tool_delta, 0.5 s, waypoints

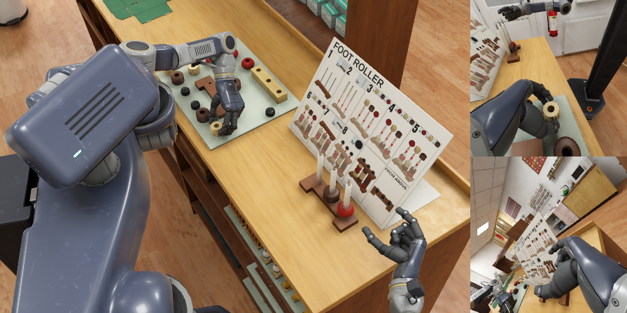R 225 950 557, -49 1 87, 87 0 49, 50, tips 15 3 124, 15 91 125, 6 44 75, -10 40 66, -21 39 60. L -160 1089 991, -41 86 -29, -58 0 81, 42, tips 15 -18 124, 24 -75 126, 6 -76 125, -10 -40 66, -21 -39 60. Base. Camera 1972, -8 78 62, 100 10 0

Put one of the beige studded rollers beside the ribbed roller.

R500500499m500500499r500500499l501500499 L500500500500500500477t503462487i498521495m500519493r500500495l501499495 B500500500
